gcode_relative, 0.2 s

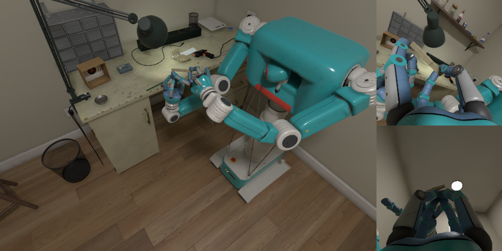R 553 -193 1054, -11 8 99, 74 67 2, 2, tips 0 -8 122, 7 0 122, 0 7 122, -8 0 122. L 496 -165 1075, -14 -99 7, -19 10 98, 4, tips 0 8 123, 75 0 122, 0 -10 122, -76 0 122. Camera 881 372 1540, -37 -52 -77, -82 57 1

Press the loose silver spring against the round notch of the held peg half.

T1 G91 G1 X0.8 Y-0.9 Z0.6 A0.2 B-0.1 C-8.4 S0.3
T2 G91 G1 X0.4 Y-0.6 Z0.9 A0.1 B0.1 C0.3 S0.0
